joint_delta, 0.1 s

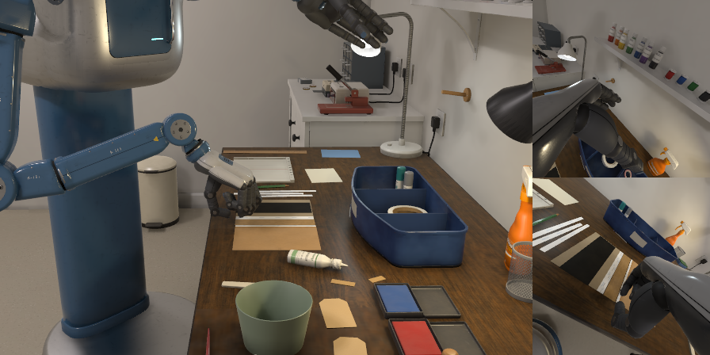R joints 1 18 -59 123 -2 -71 20, 375 111 22, 2 1 -100, 72 69 2, 5, tips 24 47 155, 25 86 156, 9 61 105, -14 57 94, -31 55 84. L joints 129 48 -133 143 61 -112 -149, 597 369 490, 79 17 -59, 26 -96 6, 136, tips 21 15 175, 30 -148 177, 6 -149 178, -18 -150 173, -40 -147 146. Torso joints 467. Camera 1355 -804 595, -65 69 -33, 73 69 0

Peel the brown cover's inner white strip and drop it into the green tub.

R502499501494502505500499t500500500i500500500m500500500r500500500l500500500 L500500500500500500499500
